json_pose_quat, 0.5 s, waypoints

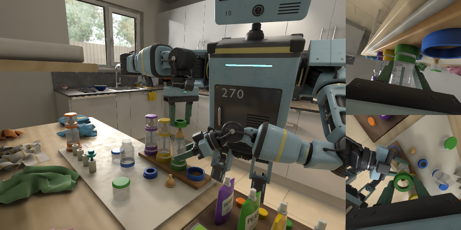R 371 -158 201, 1 1 -100, 84 -54 0, 49. L 369 -157 75, 28 -81 -51, 95 33 1, 50. Base. Camera 907 128 380, -83 -49 -25, -51 86 3
{"right": {"position": [0.371, -0.158, 0.201], "rotation": [0.001, -0.879, -0.478, -0.006], "gripper": 0.049}, "left": {"position": [0.369, -0.157, 0.075], "rotation": [0.407, 0.504, 0.706, -0.287], "gripper": 0.050}, "base": [0.000, 0.000, 0.000]}

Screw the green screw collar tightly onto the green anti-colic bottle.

{"right": {"position": [0.369, -0.158, 0.170], "rotation": [0.001, -0.841, -0.541, -0.005], "gripper": 0.044}, "left": {"gripper": 0.040}}
